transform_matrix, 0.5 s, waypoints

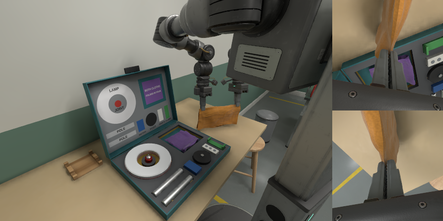R 336 -197 139, -23 5 -97, 95 -22 -24, 2. L 384 16 139, -23 6 -97, -95 21 24, 2. Base. Camera -225 582 546, 77 -43 -47, -48 -88 2
right matrix: 0.221 0.947 -0.231 0.336 0.975 -0.216 0.050 -0.197 -0.003 -0.236 -0.972 0.139; gripper: 0.002
left matrix: -0.222 -0.947 -0.234 0.384 -0.975 0.214 0.056 0.016 -0.003 0.241 -0.971 0.139; gripper: 0.002
base: 0.000 0.000 0.000

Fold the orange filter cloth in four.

right matrix: 0.542 0.799 -0.261 0.251 0.841 -0.517 0.161 -0.165 -0.007 -0.306 -0.952 0.136; gripper: 0.001
left matrix: -0.543 -0.800 -0.256 0.369 -0.840 0.515 0.169 0.018 -0.004 0.307 -0.952 0.136; gripper: 0.001
